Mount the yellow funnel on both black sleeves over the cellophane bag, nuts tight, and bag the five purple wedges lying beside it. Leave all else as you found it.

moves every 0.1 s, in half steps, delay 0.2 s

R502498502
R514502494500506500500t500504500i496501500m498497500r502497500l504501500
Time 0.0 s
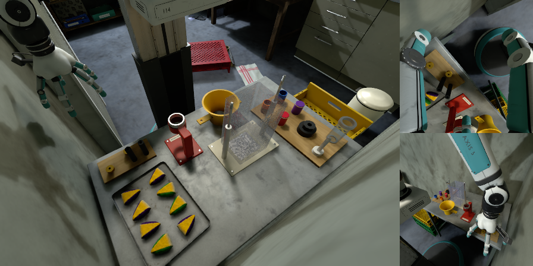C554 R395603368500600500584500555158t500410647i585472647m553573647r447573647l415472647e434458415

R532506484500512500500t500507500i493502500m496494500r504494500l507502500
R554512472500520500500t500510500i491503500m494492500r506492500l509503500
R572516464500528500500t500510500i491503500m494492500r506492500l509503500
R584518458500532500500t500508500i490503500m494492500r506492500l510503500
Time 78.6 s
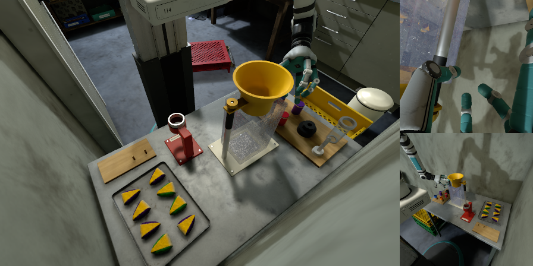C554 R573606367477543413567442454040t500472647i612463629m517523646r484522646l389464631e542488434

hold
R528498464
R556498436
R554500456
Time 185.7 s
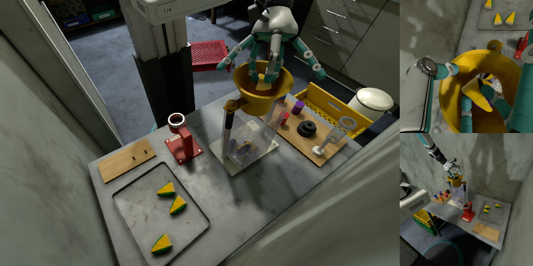C554 R539577349489579439513562578051t500467646i612464629m519527647r480527647l387464629e495450431

hold
hold
R494498498
hold
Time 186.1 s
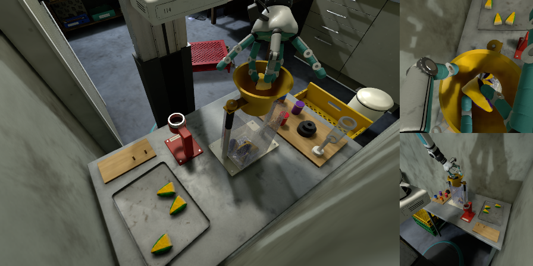C554 R538576349489579439513562578050t500467646i612464629m519527647r481527647l387464629e495450431

hold
Rr502500499
Rm498499499
hold
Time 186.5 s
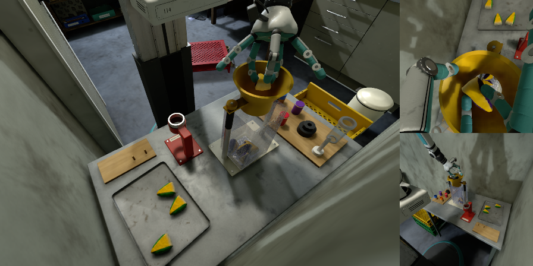C554 R538576349489579439513562578050t500467646i612464629m519527647r481527647l387464629e495450431

hold
hold
hold
hold
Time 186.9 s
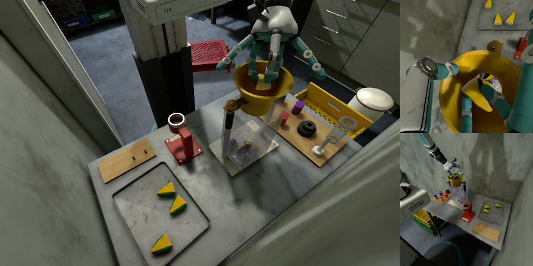C554 R538576349489579439513562578050t500467646i612464629m519527646r481527647l387464629e495450431

Rt500497500m500502499r500502499
Rt500494500m503505499r497506499
R496496500t500491500m505509500r494509499
Rt500490500m508512500r492512500
Rt500489500m508511500r492511500
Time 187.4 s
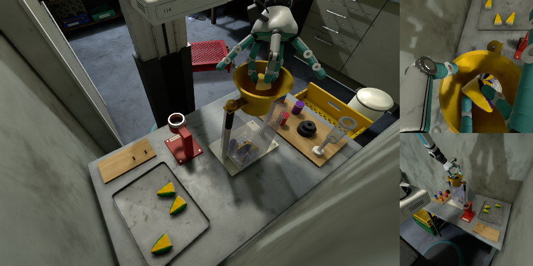C554 R538576349489579439513562578055t500464646i612464629m521529646r479529646l387464629e495450431

Rt500489500m507509500r493509501
Rt500489500m506508501r494507501
R496496504t500489500m506508501r494507501
R498480512t500489500m507508500r494508500
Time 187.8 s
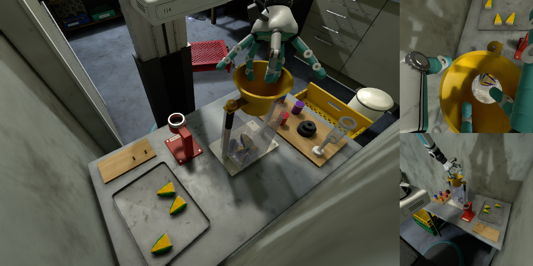C554 R538576349489579439513562578084t500450647i612464629m529541646r471541646l387464629e494450431

R500460524t500489500m507509500r493509500
R504442540t500489500m507509500r493510500
R506428552t500489500m507509500r493510500
R508424560t500489500m507509500r493509500
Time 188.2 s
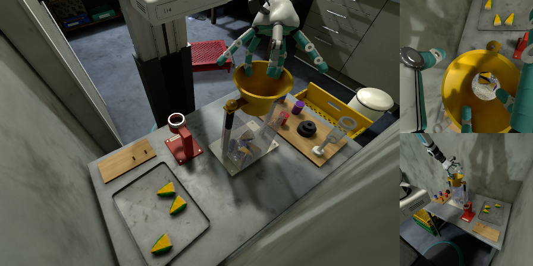C554 R539572351490579439513562578110t500436647i612464629m537551647r463551647l387464629e492448434

R508424562t500488500m507509500r493509500
R508426560t500491500m507509499r493509499
R506432556t500492500m506509499r493509499
R504446544t500493500m505508499r495508499
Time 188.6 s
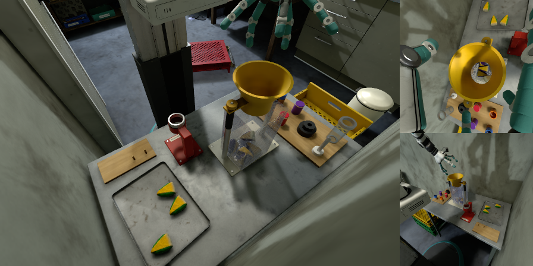C554 R541554365490579439513562577143t500420647i612464629m547564647r454564647l387464629e478443448

R502462530t500494500m503505500
R500480514
hold
hold
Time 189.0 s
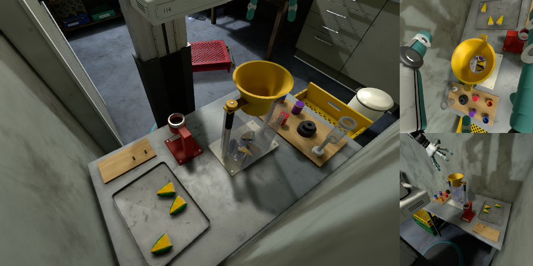C554 R542545373490579439513562577158t500411647i612464629m553573646r447573646l387464629e472442452

hold
hold
hold
hold
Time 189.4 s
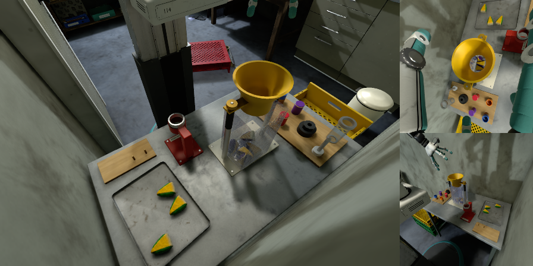C554 R542544374489579439513562578158t500410647i612464629m553573647r447573646l387464629e472442452

hold
hold
hold
hold
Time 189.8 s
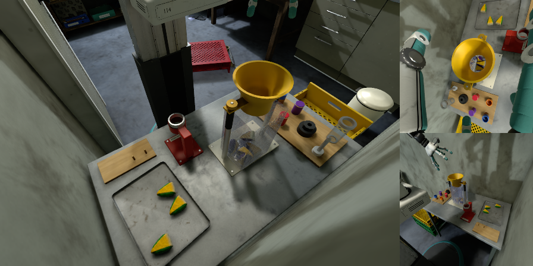C554 R542544374489579439513562578158t500410647i612464629m553573647r447573646l387464629e472442452

hold
hold
hold
hold
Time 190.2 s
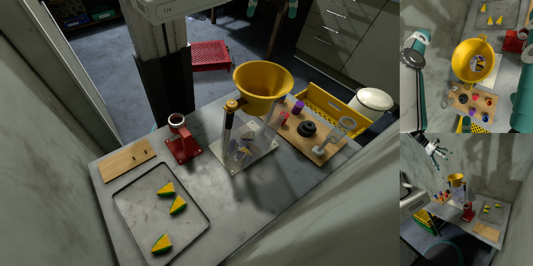C554 R542544374489579439513562578158t500410647i612464629m553573647r447573646l387464629e472442452

hold
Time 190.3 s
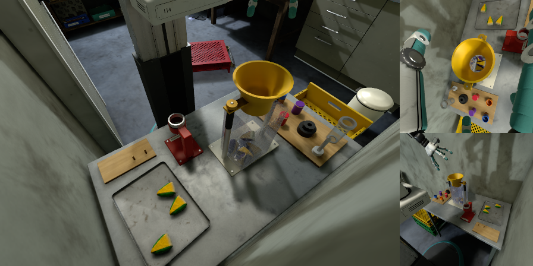C554 R542544374489579439513562578158t500410647i612464629m553573647r447573646l387464629e472442452

hold
hold
hold
hold
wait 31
done
